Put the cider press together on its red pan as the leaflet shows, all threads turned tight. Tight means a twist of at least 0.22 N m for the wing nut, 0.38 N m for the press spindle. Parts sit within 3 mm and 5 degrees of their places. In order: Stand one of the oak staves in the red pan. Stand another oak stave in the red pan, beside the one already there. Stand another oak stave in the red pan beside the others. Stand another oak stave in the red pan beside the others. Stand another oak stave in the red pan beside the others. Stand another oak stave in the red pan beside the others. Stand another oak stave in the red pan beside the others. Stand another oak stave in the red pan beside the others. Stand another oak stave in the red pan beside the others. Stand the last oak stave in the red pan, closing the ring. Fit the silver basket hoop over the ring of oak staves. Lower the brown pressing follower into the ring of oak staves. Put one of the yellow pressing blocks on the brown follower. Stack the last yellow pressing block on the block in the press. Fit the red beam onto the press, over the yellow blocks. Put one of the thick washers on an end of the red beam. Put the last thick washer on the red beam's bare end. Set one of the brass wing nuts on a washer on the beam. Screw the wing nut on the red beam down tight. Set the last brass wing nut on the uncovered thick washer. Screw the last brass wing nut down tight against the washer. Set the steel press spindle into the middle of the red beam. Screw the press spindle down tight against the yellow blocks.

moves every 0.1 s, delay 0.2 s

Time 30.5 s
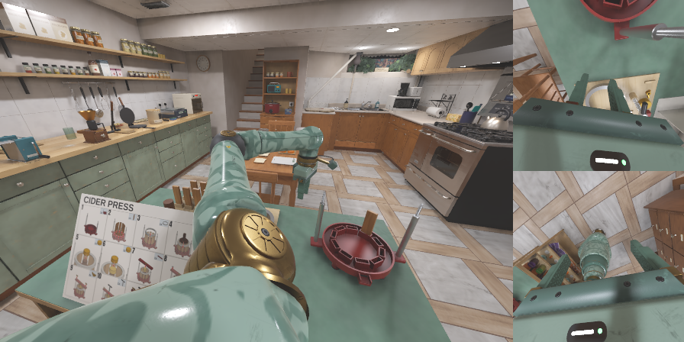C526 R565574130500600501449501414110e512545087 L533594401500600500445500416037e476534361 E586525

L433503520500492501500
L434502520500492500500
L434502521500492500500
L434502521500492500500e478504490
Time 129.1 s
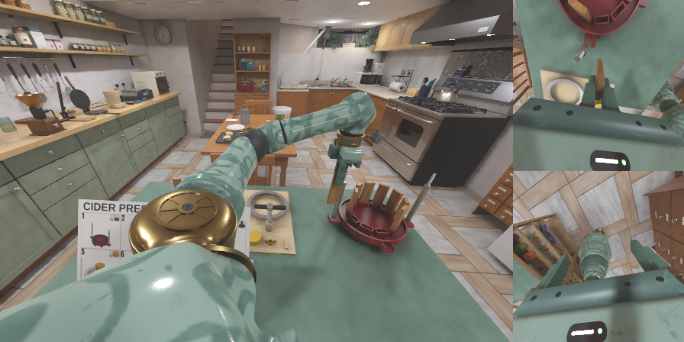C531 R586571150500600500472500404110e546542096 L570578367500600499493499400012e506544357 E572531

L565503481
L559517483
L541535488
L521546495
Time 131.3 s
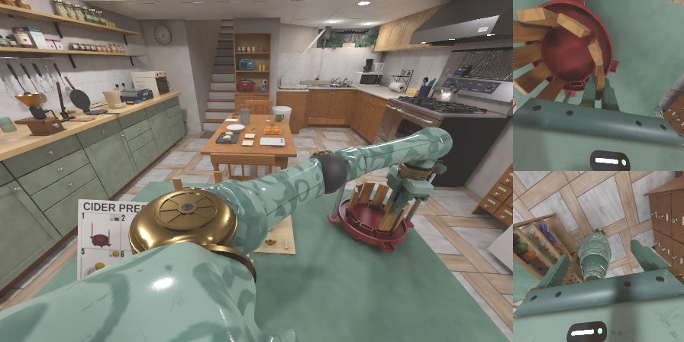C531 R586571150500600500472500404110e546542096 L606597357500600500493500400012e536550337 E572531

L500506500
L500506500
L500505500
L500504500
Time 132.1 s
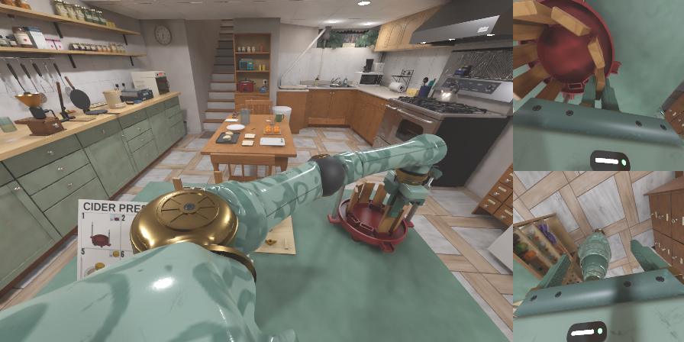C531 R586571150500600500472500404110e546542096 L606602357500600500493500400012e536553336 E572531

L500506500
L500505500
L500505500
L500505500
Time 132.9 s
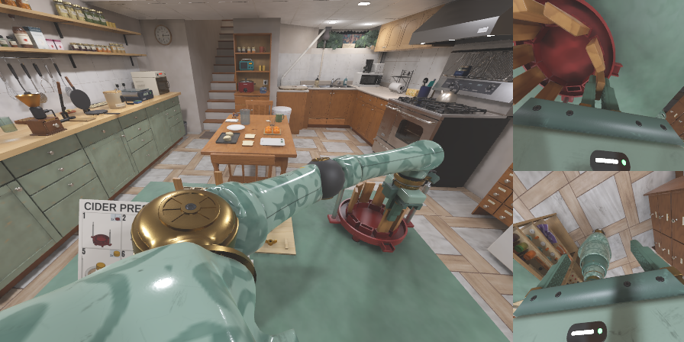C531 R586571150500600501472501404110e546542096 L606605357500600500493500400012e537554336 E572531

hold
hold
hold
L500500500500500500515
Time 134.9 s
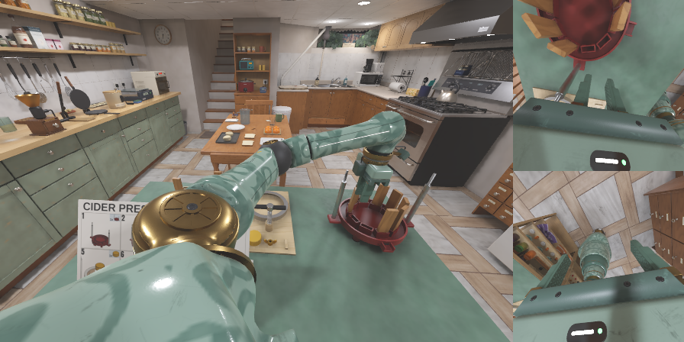C531 R586571150500600501472501404110e546542095 L574589363501600501493501400036e503551357 E572531

L433503523
L435503526
L437503529
L438503531499501501500
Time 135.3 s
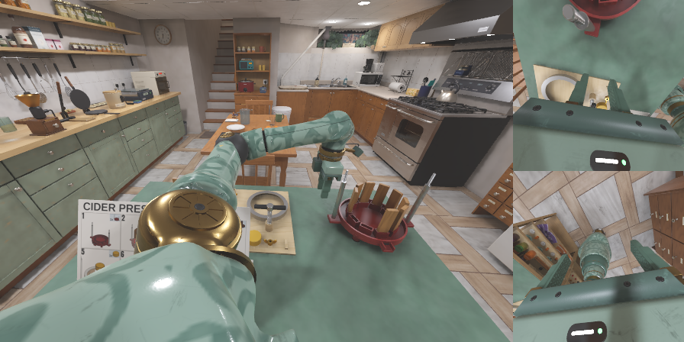C531 R586571150500600501472501404110e546542096 L544591374501600501493501400037e476547361 E572531

L439503533
L439503534
L440503535
L440502534e468484486
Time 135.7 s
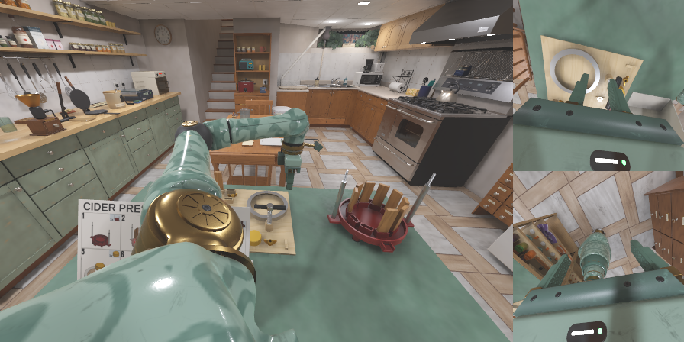C531 R586571150500600501472501404110e546542096 L522592387500600500492500400037e455538358 E572531

L440502534e473490487
L441502534e478492488
L441503535e483495490
L440503535e488499493
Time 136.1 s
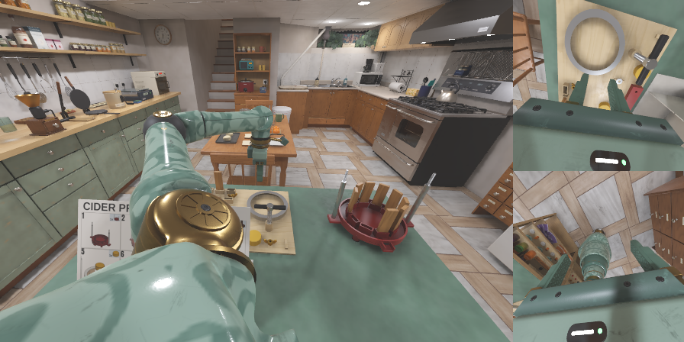C531 R586571150500600501472501404110e546542096 L494593403500600500492500400037e444532352 E572531

L441502534e492502495
L442502534
L446502532501500500500
L453502528
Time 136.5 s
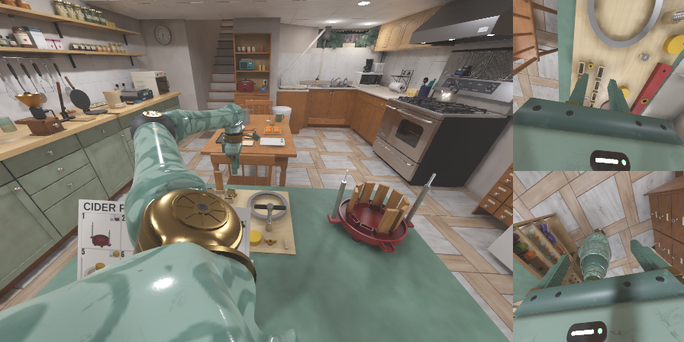C531 R586571150500600501472501404110e546542096 L472594415500600499492499400037e441533351 E572531

L466502520
L478501513
L490500507
L497500503
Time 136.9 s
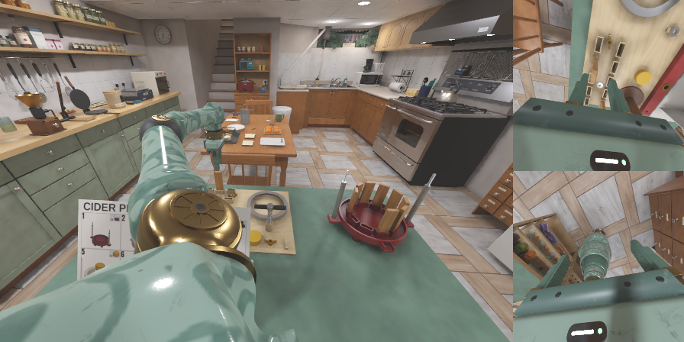C531 R586571150500600501472501404110e546542095 L456595424501600500492500400037e444536353 E572531

hold
L500500500
hold
hold
hold
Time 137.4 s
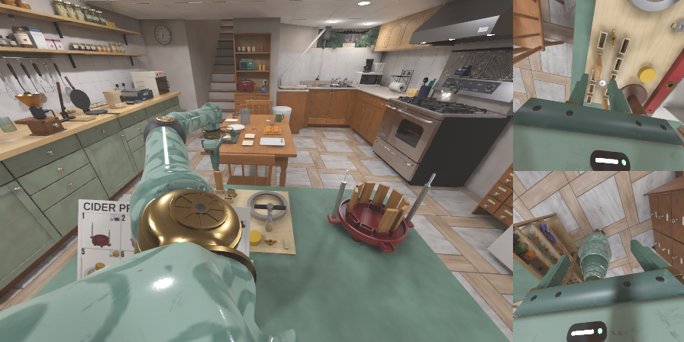C531 R586571150500600500472500404110e546542096 L455595425500600500492500400037e445536353 E572531

hold
hold
L501500499
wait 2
L500499500
hold
L500504500
L500512501
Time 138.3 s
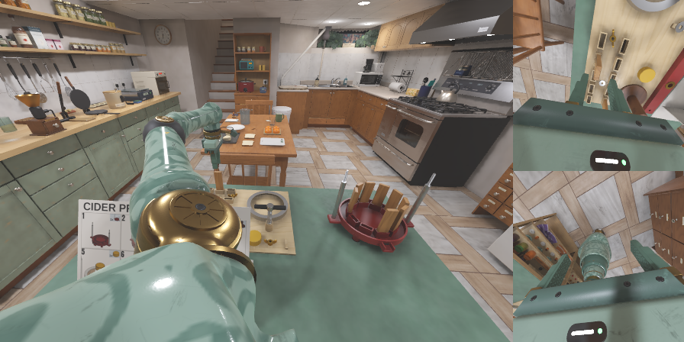C531 R586571150500600500472500404110e546542096 L456595425500600500492500400037e445536353 E572531

L500522501
L501532501
L500533500
L500526500
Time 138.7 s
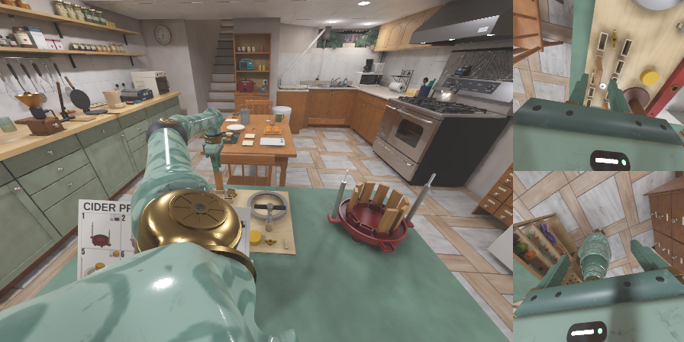C531 R586571150500600500472500404110e546542096 L456604425500600500492500400037e446538354 E572531

L499515500
hold
L500501500
hold
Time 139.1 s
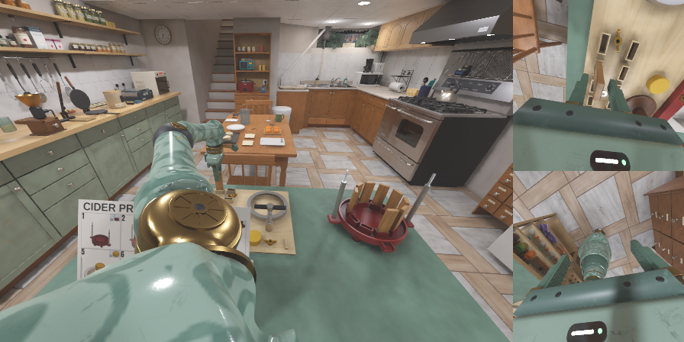C531 R586571150500600500472500404110e546542096 L456612425500600500492500400037e448540355 E572531

L500500500500500500464
hold
hold
hold
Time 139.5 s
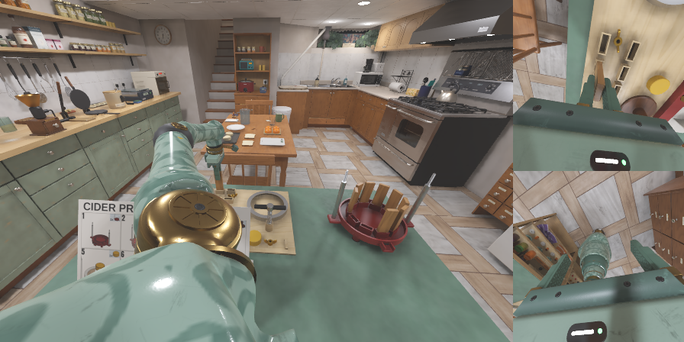C531 R586571150500600500472500404110e546542096 L456612425500600500492500400012e448540355 E572531

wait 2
L500490500
L500481500
L500474499
L502471498500499500500
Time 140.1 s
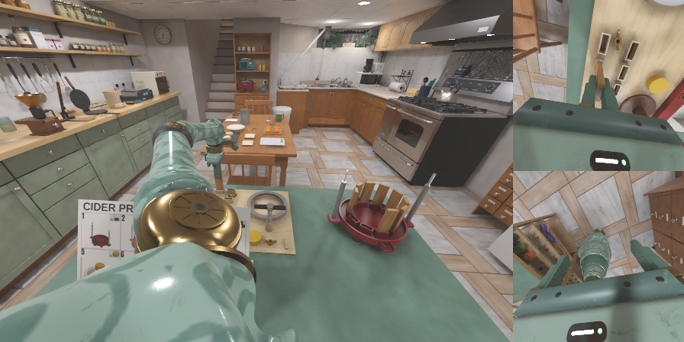C531 R586571150500600500472500404110e546542095 L456608425500600500492500400012e447539355 E572531

L513468493500494500500
L526468485500489500500
L541470477499483500500
L552473471499478500500e493489494
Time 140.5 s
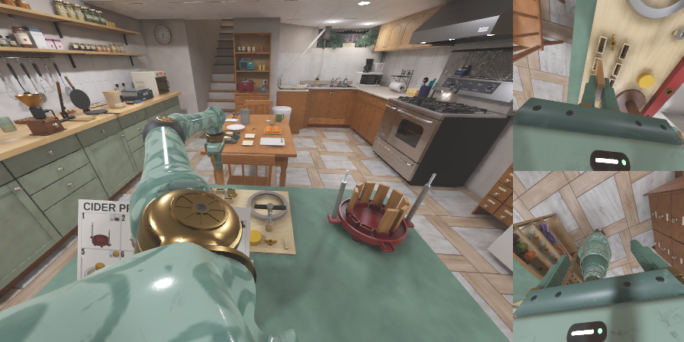C531 R586571150500600500472500404110e546542095 L461596422500600501500501400012e443534352 E572531

L558475468499475500500
L559475467499475500500
L559475467499475499500
L559475467499475499500
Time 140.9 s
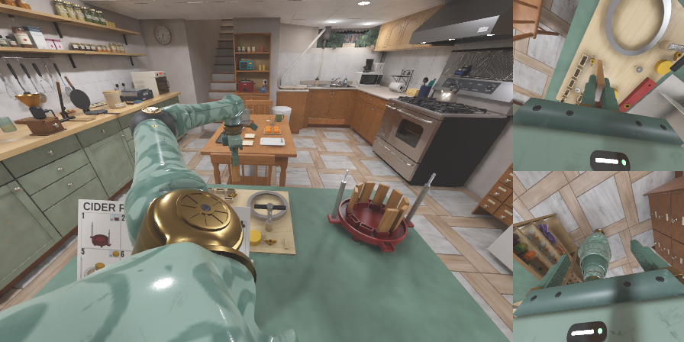C531 R586571150500600500472500404110e546542096 L484584410499600501533501406012e442529351 E572531

L559475467499475499500
L557476468499476500500
L548480473499480500500
L538485479499484499500e524520512
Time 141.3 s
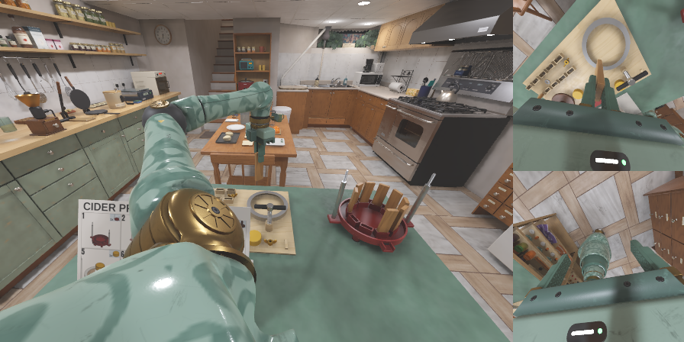C531 R586571150500600500472500404110e546542096 L508573397499600501564501423012e450528354 E572531

L531487482499486499500
L528488483499487500500
L525491486499489501500
L524492490500491500500
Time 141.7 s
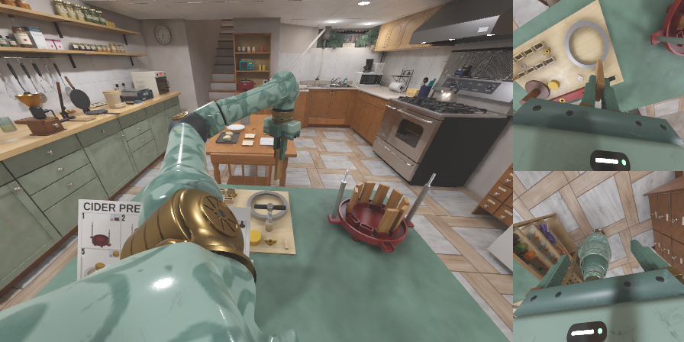C531 R586571150500600500472500404110e546542096 L522567389500600500579500438012e461539359 E572531

L523491491501492500500
L520490489500492500500
L520490489500492499500
L526488488500489499500
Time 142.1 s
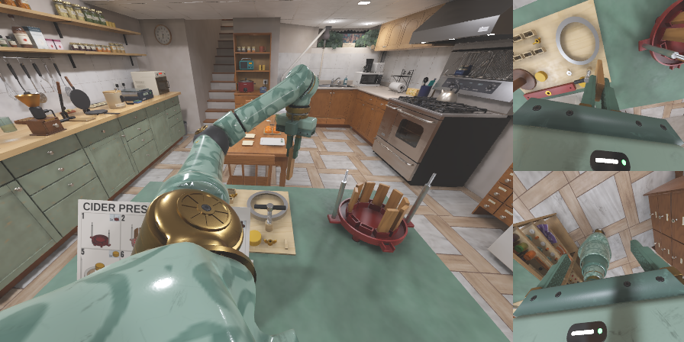C531 R586571150500600500472500404110e546542096 L531564385499600500586501449012e472542361 E572531

L538484485500484500500
Re501500500 L550478482500480500500e543475498
Re500501500 L558475482500478500500e550468493
Re500501499 L562474483501477499500e554463487
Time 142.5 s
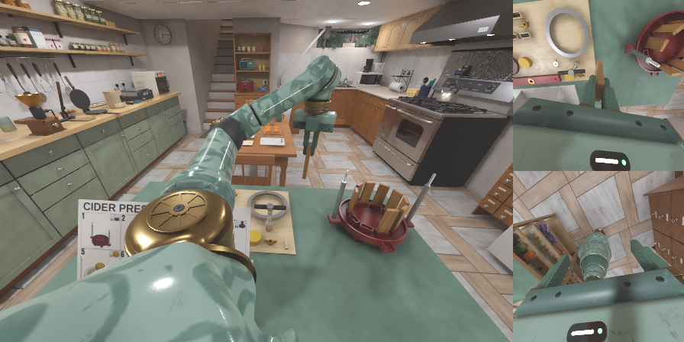C531 R586571150500600500472500404110e546542095 L546558379499600500595501469012e485536361 E572531

L564474486501476499500e557460478
L565477490501476499500e563464469
L563493492501477499500
L558515492501479499500
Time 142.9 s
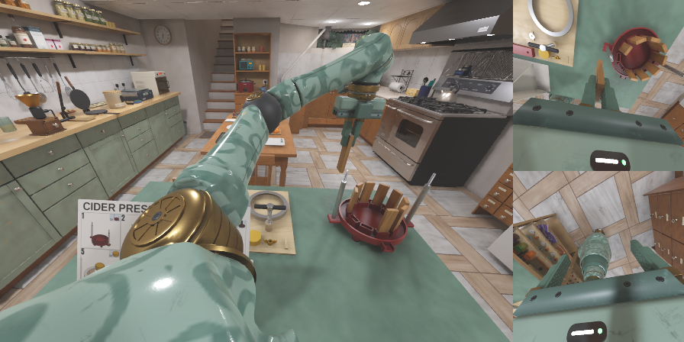C531 R586571150500600500472500404110e546542096 L572547373499600499600501503012e509519352 E572531

L538543495501486499500
L517562498501494499500
L503572501
L499572500
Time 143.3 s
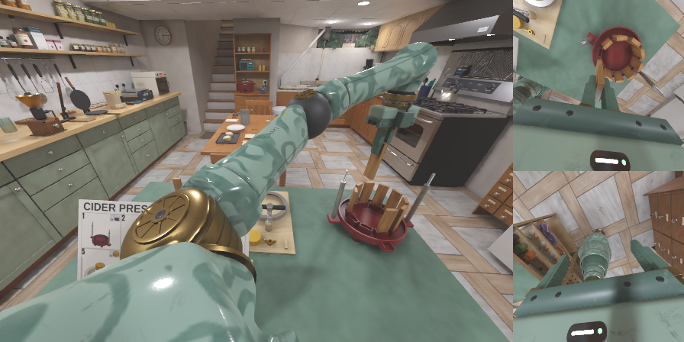C531 R586571150500600500472500404110e546542096 L589565371499600501597501524012e524525346 E572531

L499567499
L499560499
L499544500
L499529500
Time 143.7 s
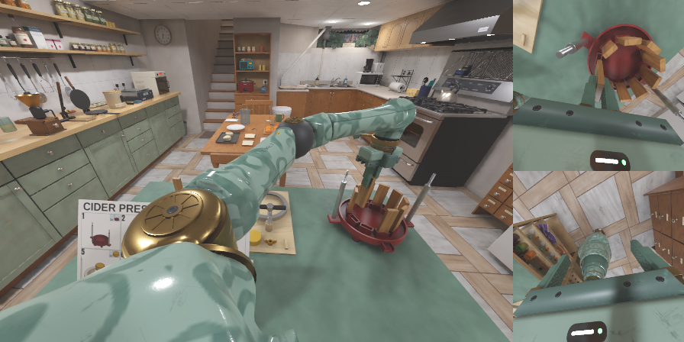C531 R586571150500600501472501404110e546542096 L589589371499600500597501524012e520538350 E572531

L499514500
hold
hold
hold
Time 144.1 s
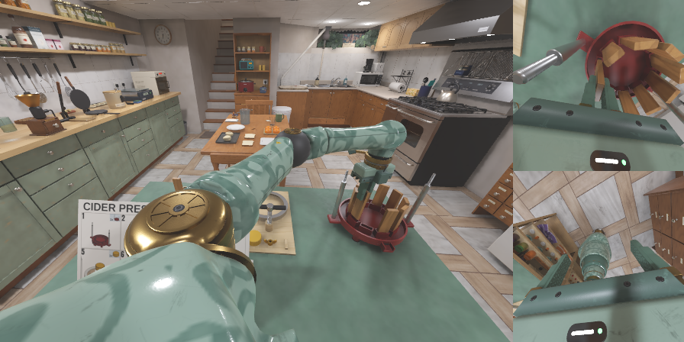C531 R586571150500600500472500404110e546542096 L589597371499600500597500524012e520542351 E572531

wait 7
L499501500
L499503500
L499504501
L500505500
L500505500
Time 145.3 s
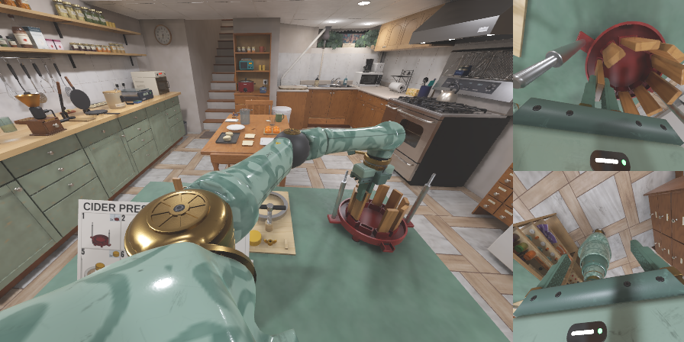C531 R586571150500600500472500404110e546542096 L589598371499600500597501524012e520543351 E572531

L500505500
L499505500
L499505500
L500505500
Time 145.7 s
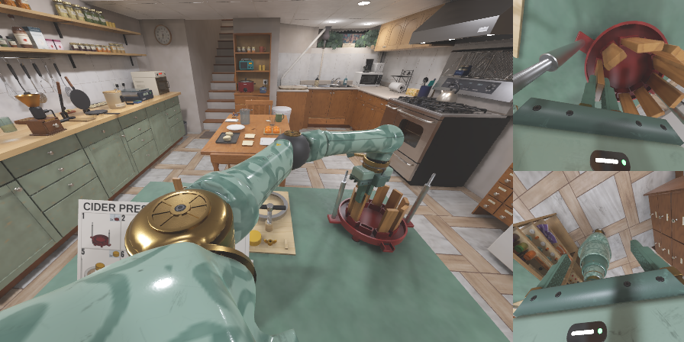C531 R586571150500600500472500404110e546542096 L589600371499600500597501524012e520544351 E572531

L500505500
L500505500
L499505500
L499505500
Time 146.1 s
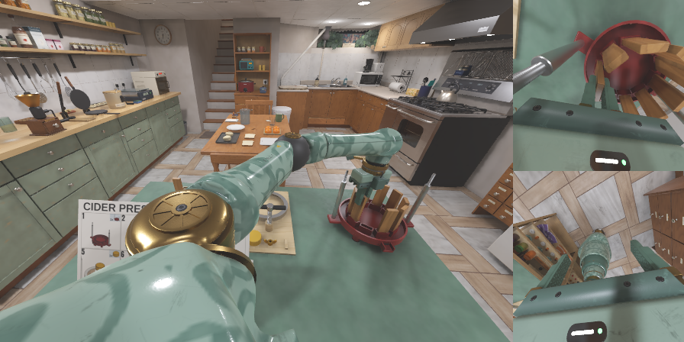C531 R586571150500600500472500404110e546542096 L589603371499600500597501524012e520545350 E572531

L499505500
L500505500
L500505500
L499505500
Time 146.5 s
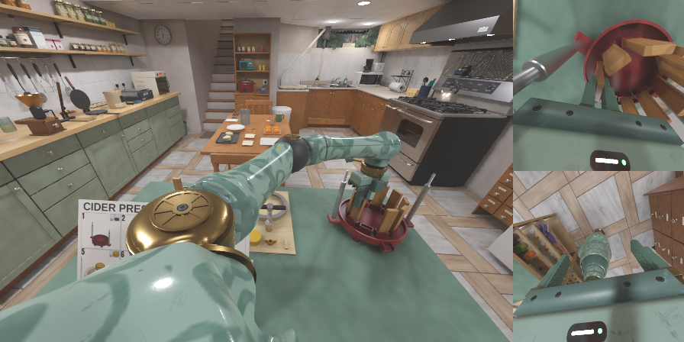C531 R586571150500600500472500404110e546542096 L589605371500600500597500524012e520546350 E572531

L499507500
L500500501
L500500500
L500500500
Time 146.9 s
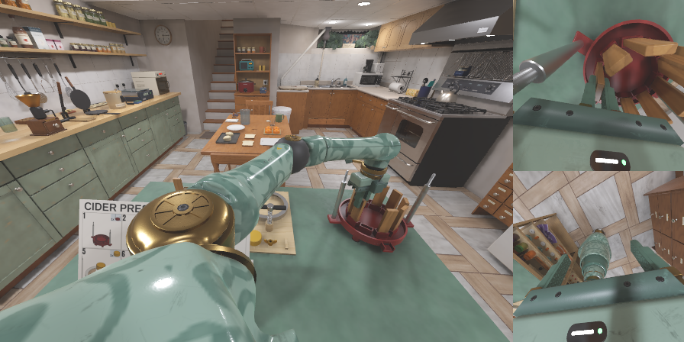C531 R586571150500600501472501404110e546542096 L589605371500600501597500524012e520546351 E572531

hold
hold
hold
L499500500500500500515
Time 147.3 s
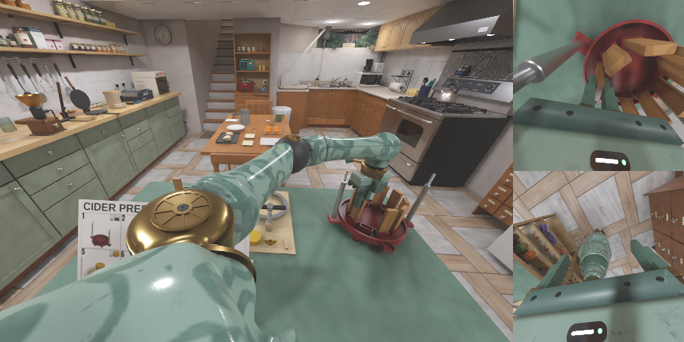C531 R586571150500600500472500404110e546542096 L589605371499600500597500524012e520546350 E572531

hold
hold
hold
hold
hold
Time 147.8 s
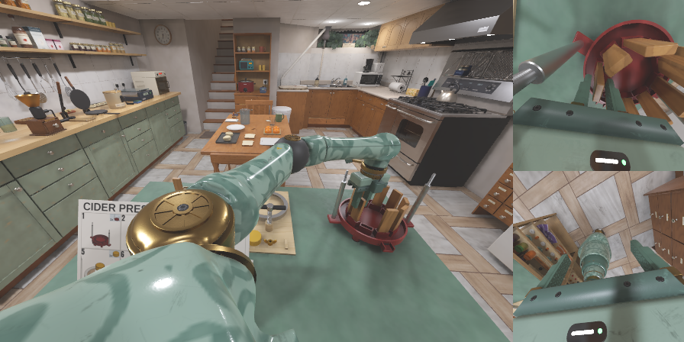C531 R586571150500600500472500404110e546542096 L589605371500600500597500524027e520546350 E572531

hold
hold
Le500510499
Le500515499
Le500516498
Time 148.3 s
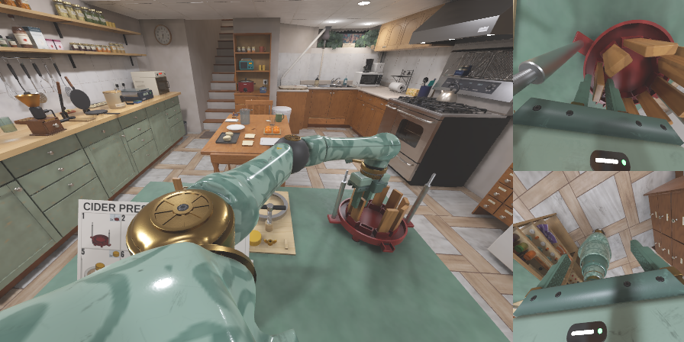C531 R586571150500600500472500404110e546542096 L589605371500600500597500524027e520548350 E572531

Le501515497
Le502516496
L500500499e502516495
Le503515495
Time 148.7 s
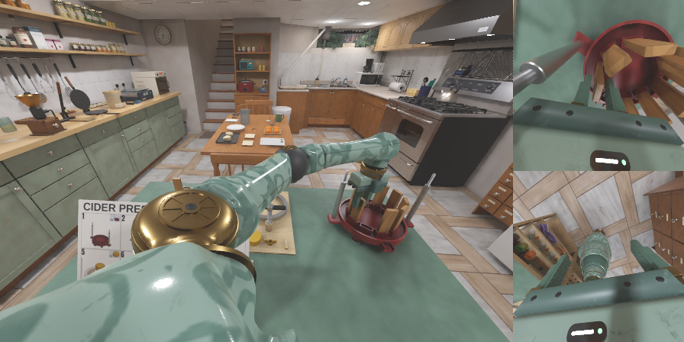C531 R586571150500600500472500404110e546542096 L589605371500600500597500524027e520554349 E572531

Le503515494
L500500500
hold
hold
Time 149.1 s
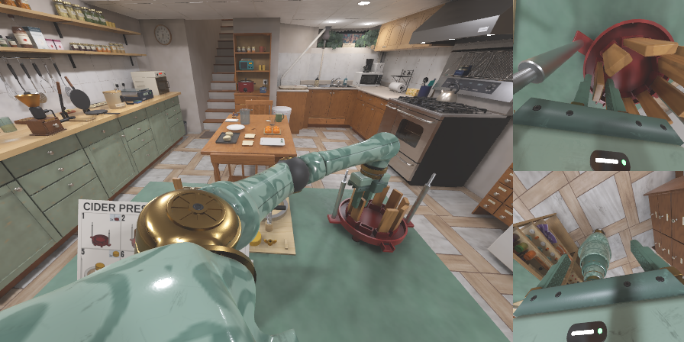C531 R586571150500600500472500404110e546542096 L589605371500600500597500524027e521560347 E572531

L500490500
L500480500
L499473500
L498469499500501500500
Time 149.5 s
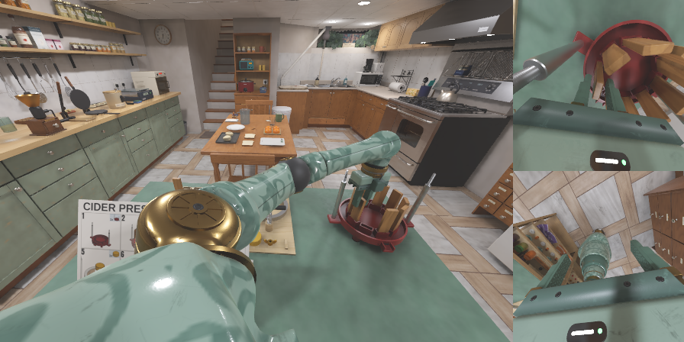C531 R586571150500600500472500404110e546542096 L589601371499600500597500524027e522558347 E572531

L492465499500502500500
L484465498500504500500
L466472495500510500500
L448483492499515500500
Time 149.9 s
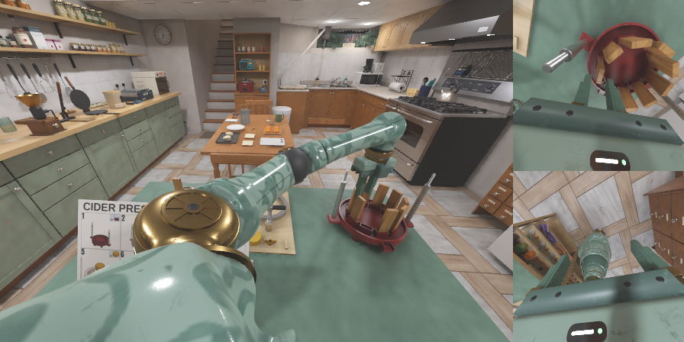C531 R586571150500600500472500404110e546542096 L584586370500600501598500519027e519552350 E572531

L434495489499518501500
L428502488499519501500
L427505490498520501500
L426506493498521501510
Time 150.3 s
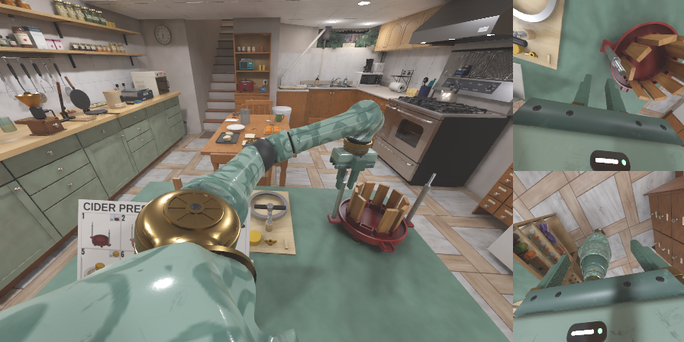C531 R586571150500600501472500404110e546542095 L562584367501600502600499497027e492551360 E572531

L426506498498522501500
L426505504499522501500
L427504510499522501500
L429504515499522501500e438463472
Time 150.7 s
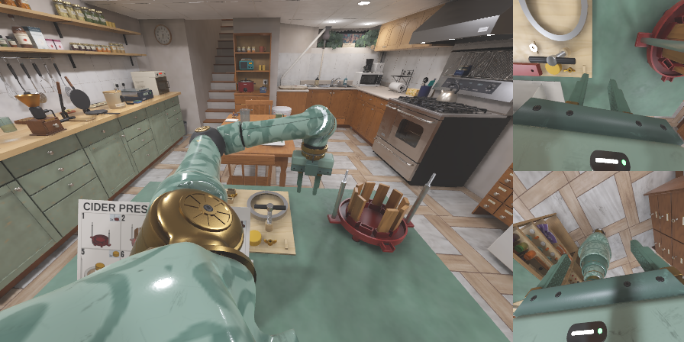C531 R586571150500600501472501404110e546542095 L532586366501600501594500467037e459539359 E572531

L431505521499522501500e447476470
L432506525499521500500e453486469
L432505528500521500500e459494470
L433504528500521500500e465501472
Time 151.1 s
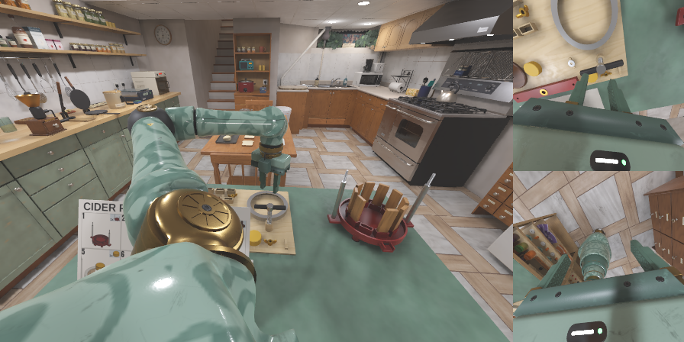C531 R586571150500600501472501404110e546542096 L503589374501600500579500439037e436528347 E572531

L433505528500522501500e471507475
L433505529500522501500e476511478
L434505529501522501500e481514482
L434504529501522501500e485517486
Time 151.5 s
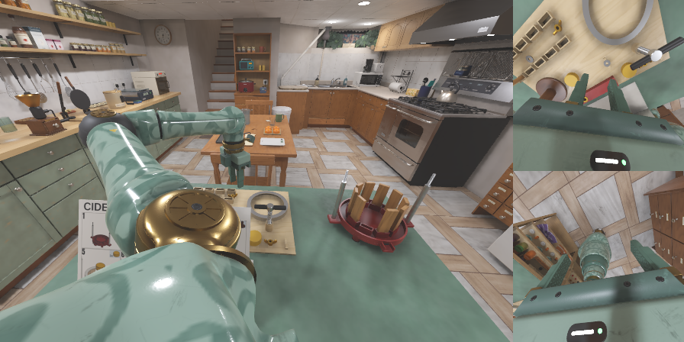C531 R586571150500600501472501404110e546542096 L471591388501600500554499416037e423530336 E572531

L434504529501521501500e490519491
L434504530501521501500e495518496
L433505530501522501500e500519502
L434504530501522501500e506519509
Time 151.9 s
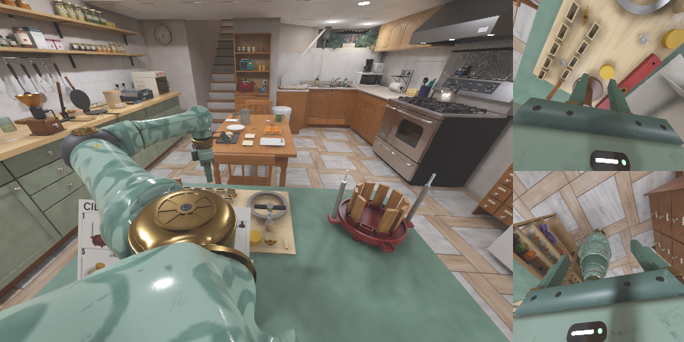C531 R586571150500600501472501404110e546542096 L447593398501600500529500404037e418538332 E572531

L438503528501520501500e512517515
L446503525501517501500
L460502519501513501500
L474501513501509502500
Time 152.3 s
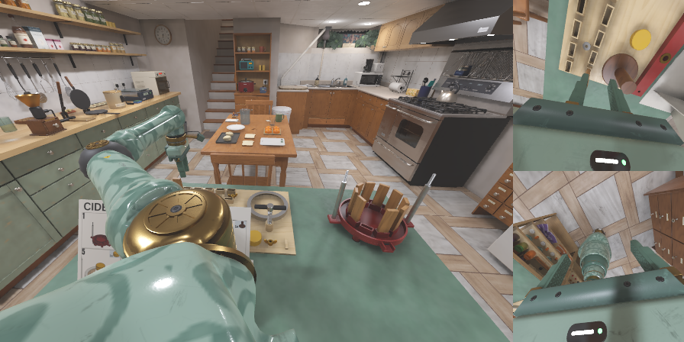C531 R586571150500600501472501404110e546542096 L419595410502600499498499400037e423544337 E572531

L487499507
L495498503
L499498502501500501500
L500499501
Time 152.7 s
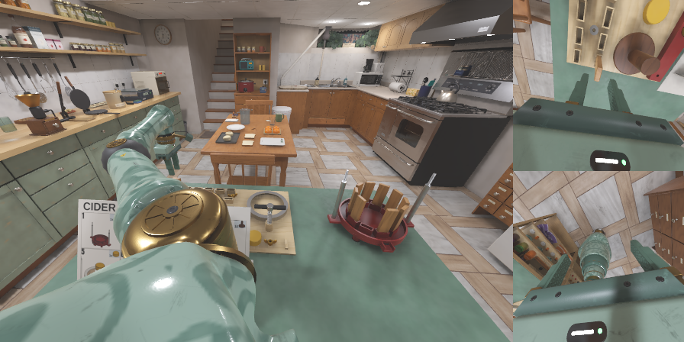C531 R586571150500600501472501404110e546542096 L414596412501600499493499400037e427545341 E572531

hold
hold
L499508500
L499517500
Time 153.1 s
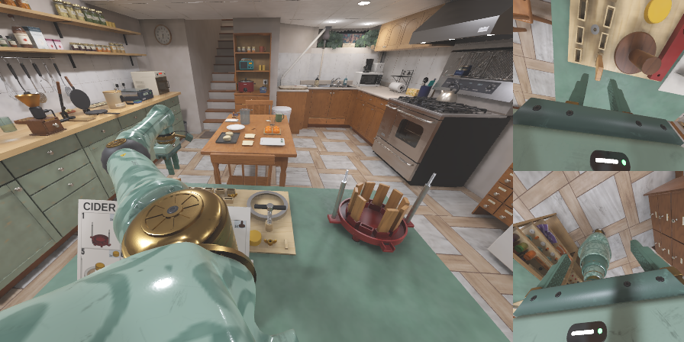C531 R586571150500600500472500404110e546542096 L414596412500600500492500400037e427545341 E572531

L499528500
L499533500
L499529500
L499520500
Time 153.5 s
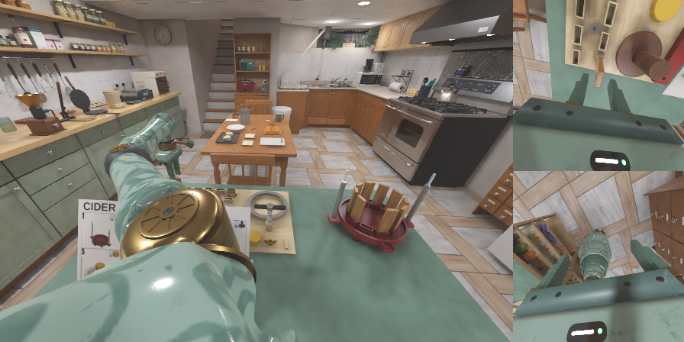C531 R586571150500600500472500404110e546542096 L414606412500600500493500400037e427550341 E572531

L500510500
L500503500
hold
L500500500500501500464
